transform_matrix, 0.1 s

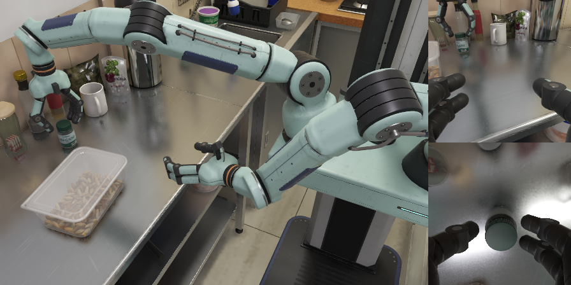R 287 -898 89, 0 0 -100, -95 31 0, 55, tips 0 -39 176, 15 37 178, -15 39 178. L 248 -473 81, -30 -92 -24, -95 31 0, 89, tips 0 56 177, 15 -55 178, -15 -55 178. Camera 954 -29 811, -69 -35 -63, -45 89 0
right matrix: -0.310 -0.951 0.003 0.287 -0.951 0.310 0.001 -0.898 -0.002 -0.002 -1.000 0.089; gripper: 0.055; thumb: 0.000 -0.039 0.176; index: 0.015 0.037 0.178; middle: -0.015 0.039 0.178
left matrix: -0.072 -0.952 -0.299 0.248 -0.233 0.307 -0.923 -0.473 0.970 0.003 -0.244 0.081; gripper: 0.089; thumb: 0.000 0.056 0.177; index: 0.015 -0.055 0.178; middle: -0.015 -0.055 0.178

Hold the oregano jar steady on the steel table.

right matrix: -0.310 -0.951 0.007 0.287 -0.951 0.310 -0.007 -0.898 0.004 -0.008 -1.000 0.103; gripper: 0.065; thumb: 0.000 -0.046 0.177; index: 0.015 0.044 0.179; middle: -0.015 0.045 0.179
left matrix: -0.072 -0.952 -0.299 0.248 -0.233 0.307 -0.923 -0.473 0.970 0.004 -0.244 0.081; gripper: 0.090; thumb: 0.000 0.057 0.177
